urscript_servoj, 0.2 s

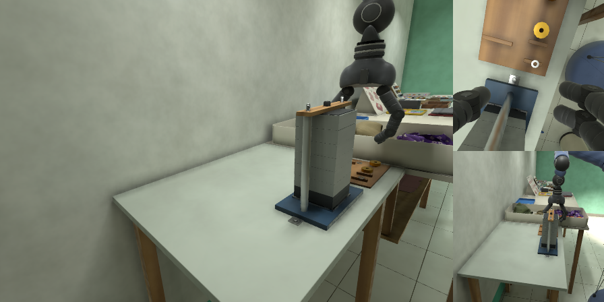R joints 127 57 -132 135 -69 7 -1, 538 -331 139, 0 1 -100, -96 28 0, 79, tips 0 -58 177, 15 45 175, -15 42 172. Torso joints 658. Camera 657 305 286, 34 -90 -29, -94 -33 -6
servoj([2.2231, 0.9884, -2.3114, 2.3597, -1.2017, 0.1159, -0.0207])
rq_move(123)
set_thumb([0.000, -0.058, 0.177])
set_index([0.015, 0.045, 0.175])
set_middle([-0.015, 0.042, 0.172])
set_torso([0.658])

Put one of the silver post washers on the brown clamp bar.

servoj([2.1531, 1.0167, -2.3545, 2.3618, -1.1682, 0.0147, -0.1439])
rq_move(154)
set_thumb([0.000, -0.048, 0.176])
set_index([0.015, 0.033, 0.161])
set_middle([-0.015, 0.030, 0.160])
set_torso([0.659])
